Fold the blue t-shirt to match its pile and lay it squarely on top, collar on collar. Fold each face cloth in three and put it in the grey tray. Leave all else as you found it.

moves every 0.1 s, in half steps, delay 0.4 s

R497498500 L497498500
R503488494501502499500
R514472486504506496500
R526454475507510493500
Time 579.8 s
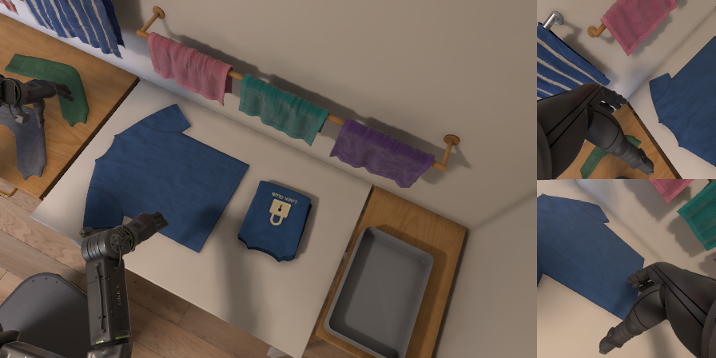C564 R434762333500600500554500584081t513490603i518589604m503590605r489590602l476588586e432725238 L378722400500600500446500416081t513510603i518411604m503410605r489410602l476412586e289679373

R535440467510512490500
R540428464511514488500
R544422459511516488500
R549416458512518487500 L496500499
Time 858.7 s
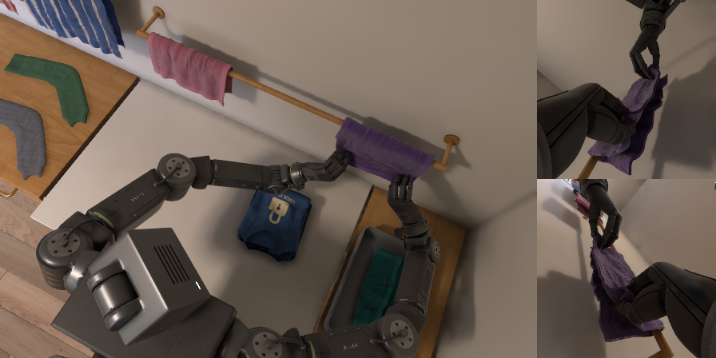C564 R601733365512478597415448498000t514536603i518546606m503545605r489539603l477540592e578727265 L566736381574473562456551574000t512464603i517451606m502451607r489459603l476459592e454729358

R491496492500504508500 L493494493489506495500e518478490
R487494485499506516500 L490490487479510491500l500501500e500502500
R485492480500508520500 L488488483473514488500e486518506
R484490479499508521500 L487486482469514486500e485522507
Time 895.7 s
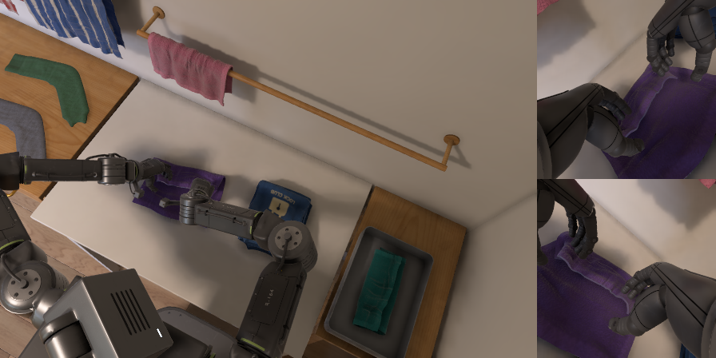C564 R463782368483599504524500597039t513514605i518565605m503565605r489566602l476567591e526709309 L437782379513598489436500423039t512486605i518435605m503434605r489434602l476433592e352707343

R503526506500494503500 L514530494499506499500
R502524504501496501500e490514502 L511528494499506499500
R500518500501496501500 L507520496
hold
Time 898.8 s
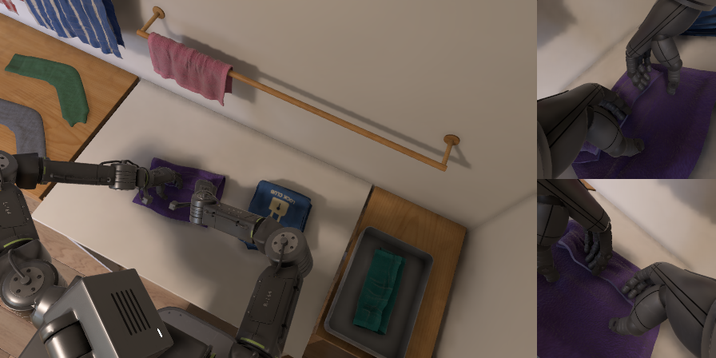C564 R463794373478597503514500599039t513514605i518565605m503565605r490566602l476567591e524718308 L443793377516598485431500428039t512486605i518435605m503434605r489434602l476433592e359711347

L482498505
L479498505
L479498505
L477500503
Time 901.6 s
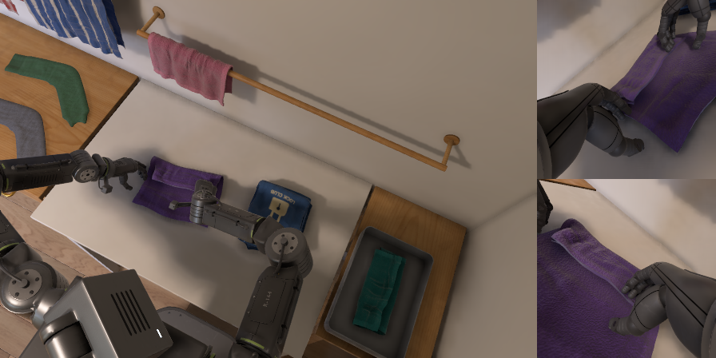C564 R463794373477597503514500599039t513513605i518565605m503566605r490566602l476567591e525718308 L415793384516598485431500427039t512487605i518435605m503435605r489434602l477433592e345708336

L493458485507482510500
L493458485507484510500
L497470489506488506500
hold
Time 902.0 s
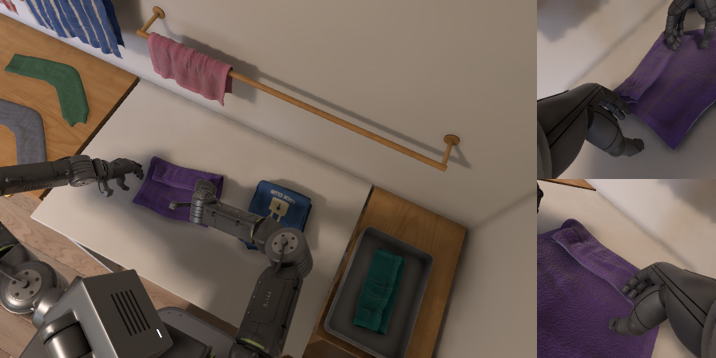C564 R463794373477597503514500599039t513513605i518565605m503566605r490566602l476567591e525718308 L413788382512599491439500421039t512487605i518435605m503435605r489434602l477433592e341707332

hold
Rm501500501
hold
Rr500500501
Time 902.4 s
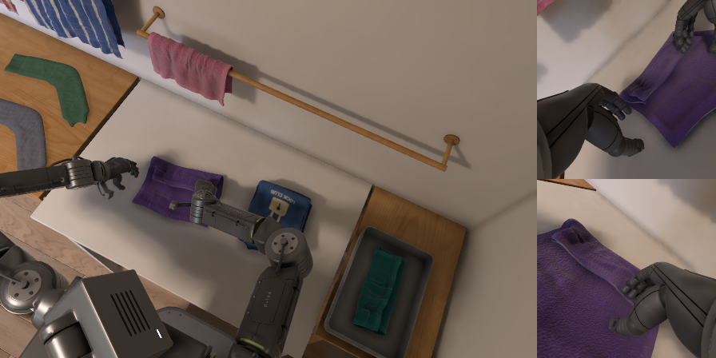C564 R463794373477597503514500599039t513513605i518565605m503566605r489566602l476567591e525718308 L412782380508600495446500416039t512487605i518435605m503435605r489434602l477433592e338706327

hold
hold
Rm500501500 L501500496
hold
Rm499501500
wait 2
R501488496499502499500 L504500487503492503500
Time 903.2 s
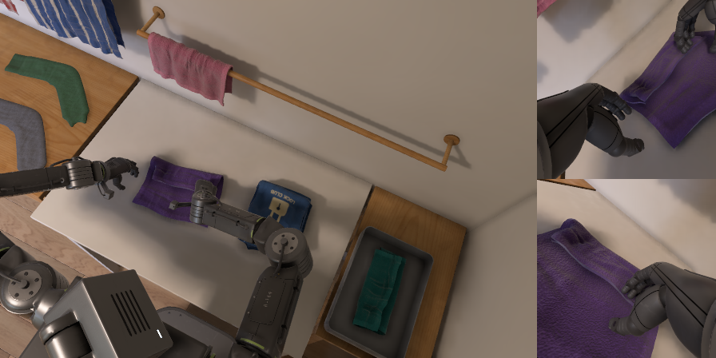C564 R463794373477597503514500599039t513513605i518565605m504565606r490566603l476567591e525718308 L412782380508600495447500415039t512487605i518435605m503435605r489434602l477433592e338706327

R501474493498504496500 L509500476504486504500
R500462489498506493500r500500499 L512500467506480506500
R500462486498506490500 L513500466506478506500
R500468483498506490500 L514502469506478506500
R500478480498506493500m500499500e496474504 L514504471506478506500
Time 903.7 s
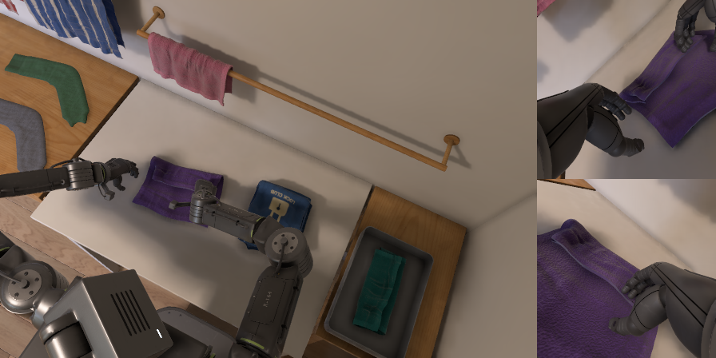C564 R463793373478597503515500599039t513513605i518565605m503566605r489566603l476567591e525718308 L412783379507600496449500414039t512487605i518435605m503435605r489434602l477433592e338706327

R501488476500506492500e492480506 L512504476506478506500
R502494469500506489500e494490503 L512506479506480506500
R503498459500508486500e494496503 L514506483504486504500
R505498452500508486500e494496503 L514508486
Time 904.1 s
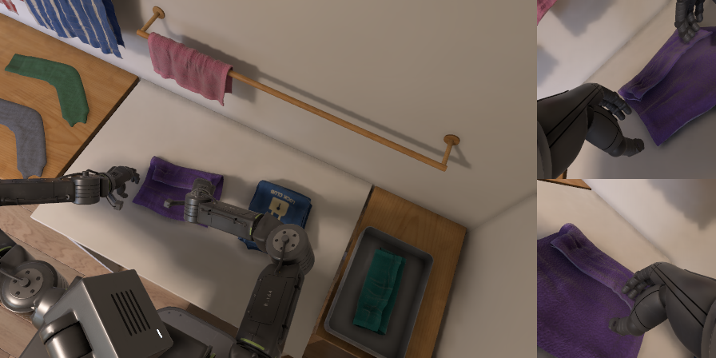C564 R463788371483599503518500598039t513513605i518565605m503566606r489566602l476567591e525714309 L414783374504600500460502408039t512487605i518435605m503435605r489434602l477433592e339707328

R506500448503510486500 L512510487
R506502450501510487500 L512512487
R505504455501510487500 L511514488501500499500
R503506462500508486500 L511516488
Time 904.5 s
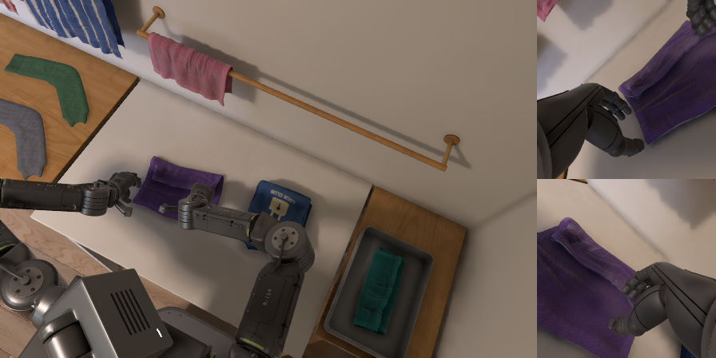C564 R463787365490599503523499597039t513513605i518565605m503565605r489566602l476567591e524711309 L416784371501600503470503405039t512487605i518435605m503435605r489434602l477433592e342708332

R504508470 L510518490
R502514477 L510518490
R502520483 L510520490
R501526487 L510518493503500500500
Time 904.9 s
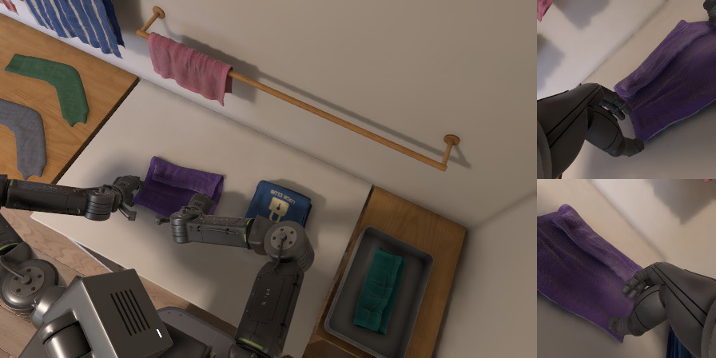C564 R465787358498600505528496596039t513513605i518565605m503565605r489566602l476567591e524711309 L418787369501600504471504405039t512487605i518435605m503435605r489434602l477433592e344709334

R503520491 L507514496
hold
hold
L500498497
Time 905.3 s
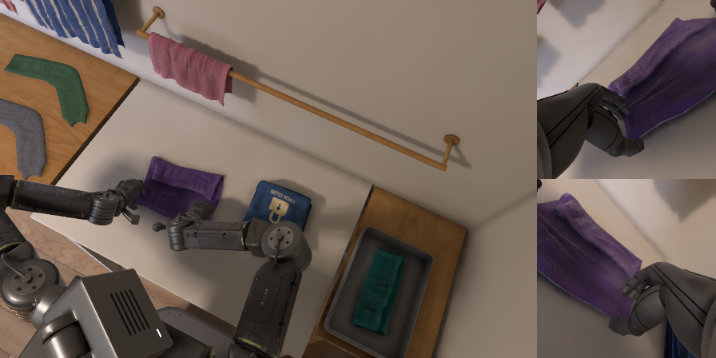C564 R465789354501600504529495595039t513513605i518565605m503565605r489566602l476567591e523712310 L420790368501600504470504405039t512487605i518435605m503435605r489434602l477433592e346711336

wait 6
R500500497
R500504497 L501502499
R500506497e496500502 L501506499
R501508499e496500502 L501508499
R501508499e497504500 L500510497
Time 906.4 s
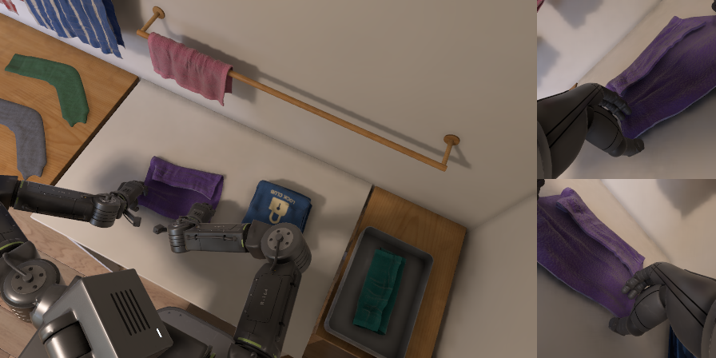C564 R465792353501600504529495595039t513513605i518565605m503565605r489566602l476567591e523714309 L420792368502600505471505405039t512487605i518435605m503435605r489434602l477433592e347712337

R501508499e500514497 L500508497
R500508497501500499500e501518496 L500508497
R500508497 L500508497
R500506497 L500508497
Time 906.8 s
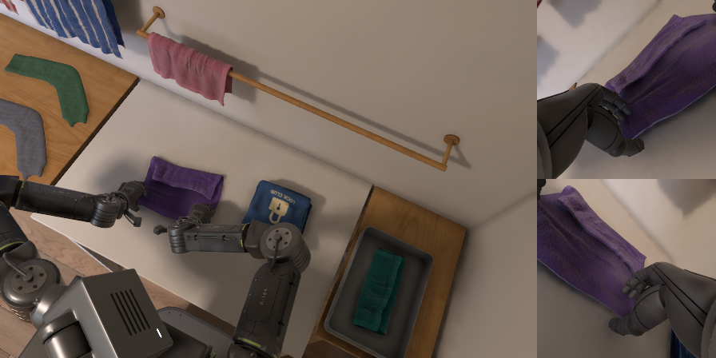C564 R465793353501600504529496595039t513513605i518565605m503565605r489566602l476567591e522714310 L421793368502600505471505405039t512487605i518435605m503435605r489434602l477433592e347712338

L501504499
R501500499501500501500
hold
hold
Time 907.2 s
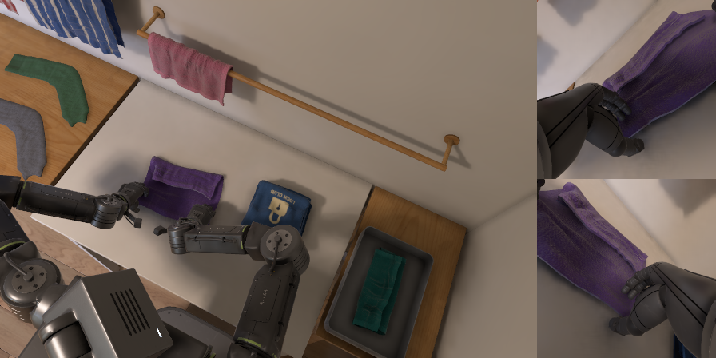C564 R465795353502600505529495595039t513513605i518565605m503565605r489566602l476567591e522717309 L420795368502600505471505405039t512487605i518435605m503435605r489434602l477433592e348713338

hold
R500500497 L500500497
R500502497 L500502497
R500504497 L500504497
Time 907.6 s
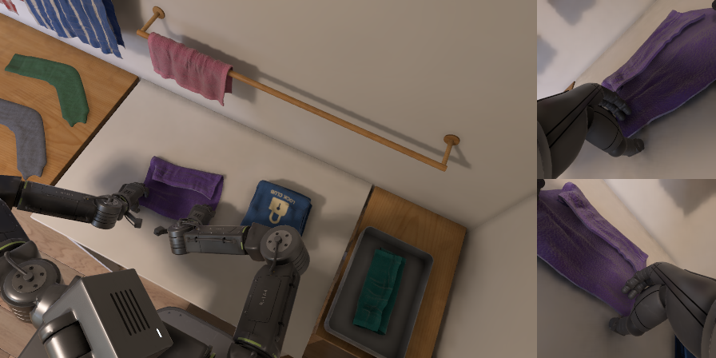C564 R465795354502600505529495595039t513513605i518565605m503565605r489566602l476567591e522717309 L420795368502600505471505405039t512487605i518435605m503435605r489434602l477433592e348713338

R501504499 L501504499
R501506499 L501506499
Rm501501500
R501504499 Lm500499500
hold
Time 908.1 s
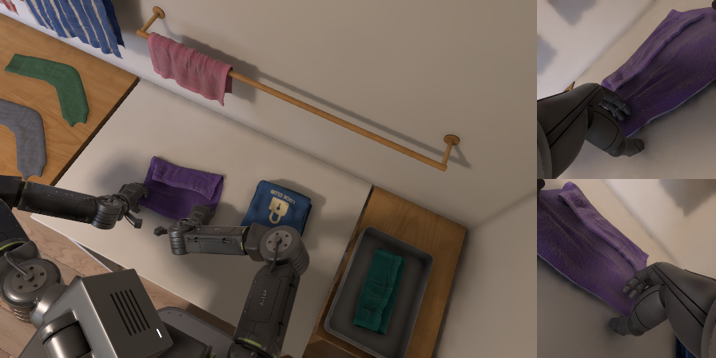C564 R465796354501600505529494595039t513513605i518565605m503565605r489566602l476567591e522718309 L420796368502600505471505405039t512487605i518435605m503435605r489434602l477433592e348713338

Rt500503500i500498500m500499500r500495500l501495500 Lt501496500i500502500m500501500r500506500l500504500
R501504501t501508499i500496499m500498499r500494500l501494500 Lt501492499i500504500m500503500r500507500l500506500
Rt501515497i500492499m500496499 L501504501t502484497i500508499m500504499
R503504503t502524494i500488498m500493499r500497500l500498500 Lt503475493i500513497m500507498l500504500
R503502503t502520494i500489498m500493499r500497500l500498500 L501502501t502481495m500507499r500503500l500504500
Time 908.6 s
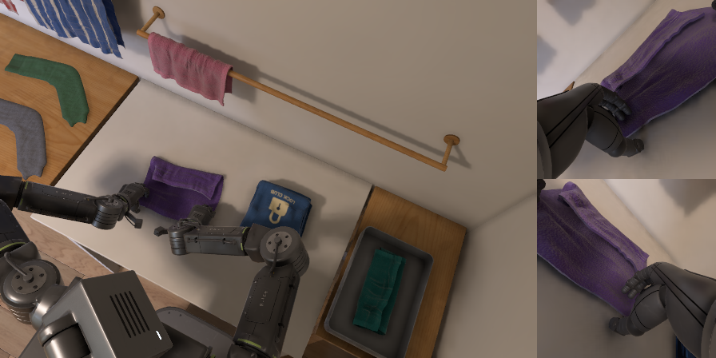C564 R465796353501600505529495595039t513514604i518565605m504566605r489566602l476567591e522718309 L421796368502600505471505405039t512487605i518435605m503435605r489434602l477433592e349713339

Rt501512496i500491498m500493499r500496500l500496500 L501502499t499510503i500498501m500500501r500498500l500499500
R501502499t500499501i500496500m500496500r500495500l500494500 L501502499t498513505i500495502r500501500l500500499
R503502500t499494504i500499501m500498501r500495500 L500502500t499505502i500498501m500498501r500504500l500504499
Rm500499501r500496500l500496500 L500504503t500492498i500503500m500501500
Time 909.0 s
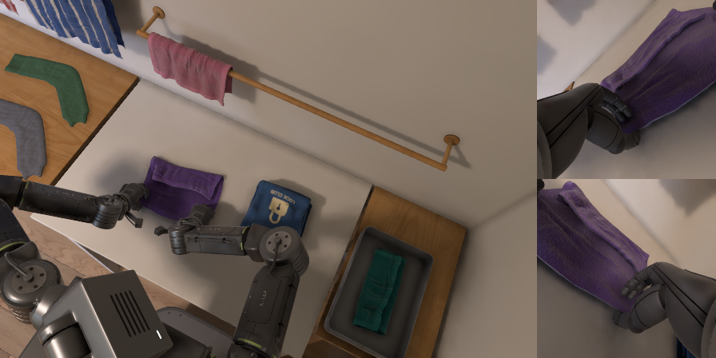C564 R465796354501600505529495595025t513524603i518560605m504563604r489560602l477561591e522718309 L421796368502600505471505405025t513476603i518439605m503438604r489440602l476438592e349713339

R503504503t499495502r500497500l500497500 Lt501490498m500502500
Rm500499501r500497500l500497500 L501504501t501487496i500506499m500503500r500502500
R501504501t499497501r500497500l500497500 L500504500t501489496i500506498m500503499r500502500l501502500
R501504501t500502500i500500501m500499501 L500504500t501489495i499508498m500504499r500502500
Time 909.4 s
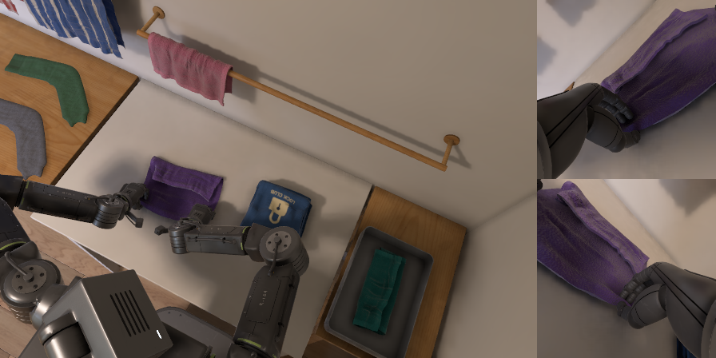C564 R465796354501600506529494595006t514535601i518552604m504555604r489554602l477556592e522718309 L421796369502600505471506405020t513475604i518444604m503441604r489442602l476441591e349713339

Rt500505498i500499500 L501504501t501493497m500503500r500502500l500502500
R501504501t501512496i500496499m500497500r500499500l500499500 Lt502486493i499511497m500505500
R503504503t501513495i500495498m500497499r500499500 L500504503t502485492m500504499r500502500l500502500
Rt502519492i499491497m500495499 Lt503482491i500513496m500505499l500502500
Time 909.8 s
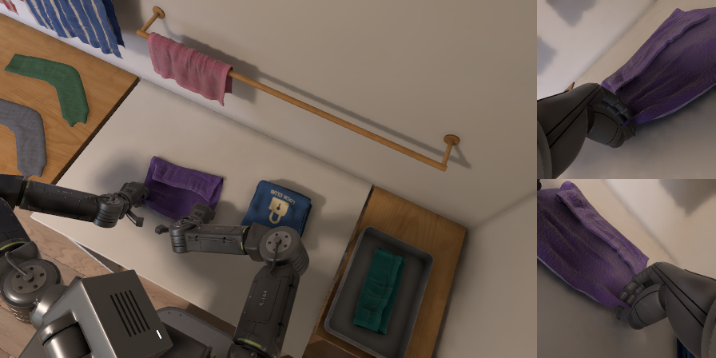C564 R465796355501600506529494595009t513530603i518550604m504553604r489551602l477553592e522718309 L421796369502600506471506405005t514464601i518447604m503444604r489446602l476444591e349713339

Rt503519491i499490497m500495499r500499500l500499500 L500506503r500502500
R503504503t503521489i499488496m500495499r500499501 Lt503481490i500514495m500505499l500502500
Rt503521489i500487495m500495498r500498501l500498500 L501504501t502480489r500502500l500502500
R504504504t503523488i500486494m500494498r500498500l500497500 L501504501t502479489i499515494m501505498l500502500
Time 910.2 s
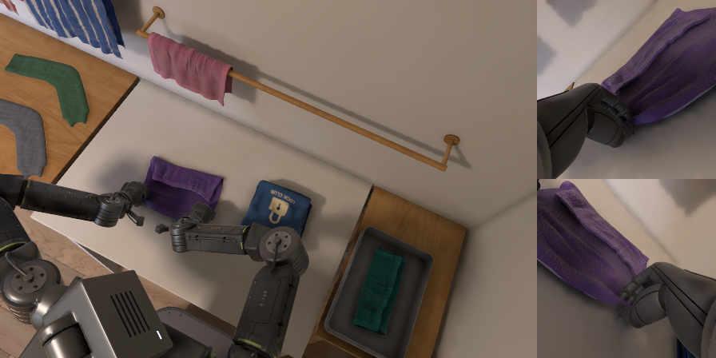C564 R466796356502600506529494595003t513534602i518549603m504551604r489549602l477551592e522718309 L421796370502600506471506405002t514463601i517449604m503448604r489448602l477446591e349714340

Rr500498500 L503504503
R503504503i499485494 Lr500501500
R503504503t503523487r500499500l500499500 L503506503m500505498l500501500
Rm500494498 L501504501t502479488i498516494
